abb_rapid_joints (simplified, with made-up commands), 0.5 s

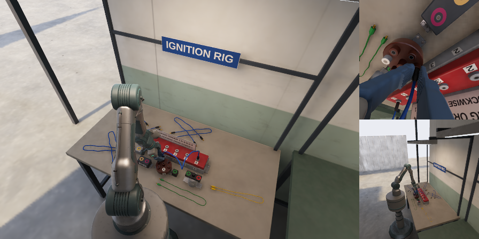R joints -3 39 132 -80 24 162, 441 -78 91, 10 -40 -91, 99 16 3, 12. Torso joints 266. Base. Camera -274 -226 1179, 70 4 -71, 7 -100 2
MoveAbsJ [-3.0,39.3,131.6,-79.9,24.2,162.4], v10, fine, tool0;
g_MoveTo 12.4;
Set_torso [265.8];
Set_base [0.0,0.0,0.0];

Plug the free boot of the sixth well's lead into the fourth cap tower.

MoveAbsJ [-2.7,40.3,131.4,-81.4,23.5,163.8], v20, fine, tool0;
g_MoveTo 0.0;
Set_torso [265.0];
